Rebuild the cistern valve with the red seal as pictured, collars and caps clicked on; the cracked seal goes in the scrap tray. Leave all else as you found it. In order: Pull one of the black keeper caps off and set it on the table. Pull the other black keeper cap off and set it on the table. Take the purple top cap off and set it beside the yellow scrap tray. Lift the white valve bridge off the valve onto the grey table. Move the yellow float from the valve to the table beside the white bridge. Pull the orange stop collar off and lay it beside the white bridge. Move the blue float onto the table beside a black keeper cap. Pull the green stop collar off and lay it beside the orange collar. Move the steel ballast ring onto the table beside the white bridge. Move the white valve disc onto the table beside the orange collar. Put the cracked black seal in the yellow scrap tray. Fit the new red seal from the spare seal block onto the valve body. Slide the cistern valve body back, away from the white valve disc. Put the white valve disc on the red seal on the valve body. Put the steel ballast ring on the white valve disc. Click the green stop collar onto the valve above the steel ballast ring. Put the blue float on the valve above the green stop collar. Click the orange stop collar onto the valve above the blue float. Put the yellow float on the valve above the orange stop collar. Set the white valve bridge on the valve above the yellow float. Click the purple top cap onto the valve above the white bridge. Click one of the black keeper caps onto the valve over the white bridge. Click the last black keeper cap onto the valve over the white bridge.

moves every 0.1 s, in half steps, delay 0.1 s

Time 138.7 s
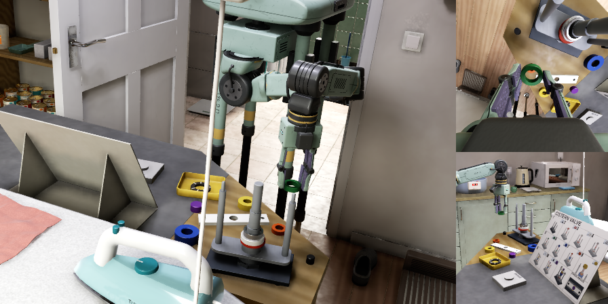C525 R547642524499600500401499489040e584606600

R442432438500528498500e417468437
R436446431500528500500e406474434
R434462431498526500500e405484438
R444486439498522499500e419492452
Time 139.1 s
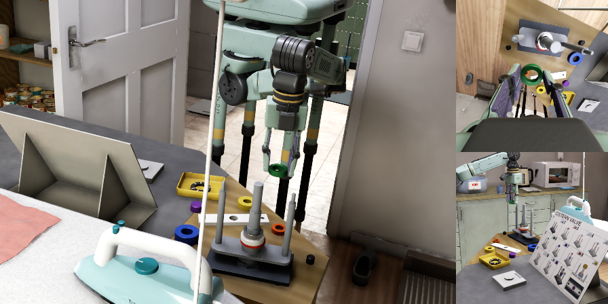C525 R535629511499600501400499509040e566601587

R460506454498516499500
R479516474498508500500
R493514489498504500500
R500508500
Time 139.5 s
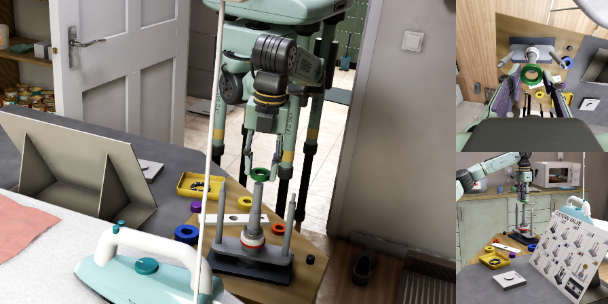C525 R528629503500600500402500519040e558601582

hold
hold
hold
R500510498
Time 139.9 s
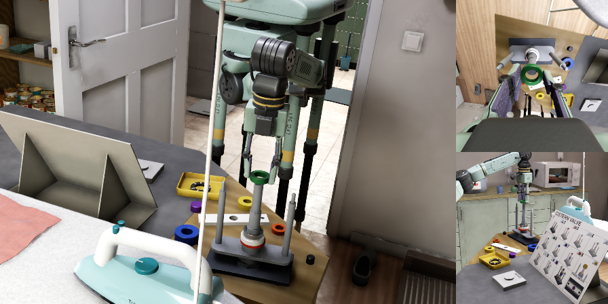C525 R528630503500600500402500519040e559602582

R500524498502500500500
R500540498
R500552500
R500564500e526526504
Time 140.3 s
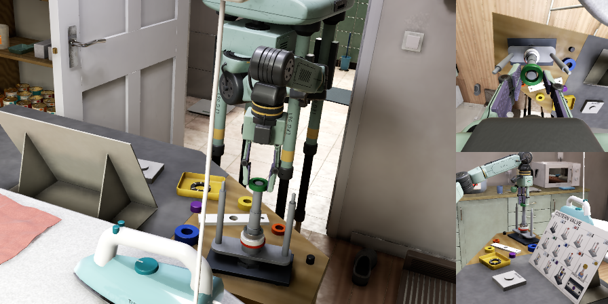C525 R528637503500600500402500519040e561606582

R500574500
R500578500
R502574500
R500560500
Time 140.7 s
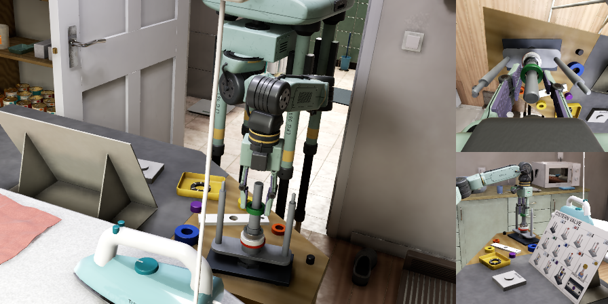C525 R528652503500600500402500519040e566613582

R500546502
R500532502
R500528500e507508504
R500528500
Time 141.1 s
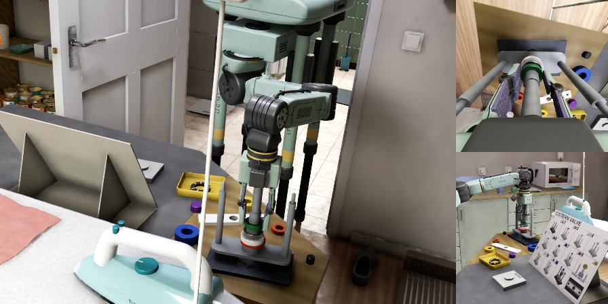C525 R528659503500600500402500519040e568616582

R500536502
R500538502
hold
hold
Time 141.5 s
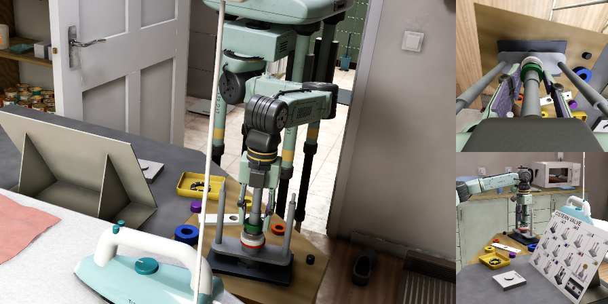C525 R528659503500600499402500519040e568616582

hold
R500516500
R500500500
R500498500
R500496502
hold
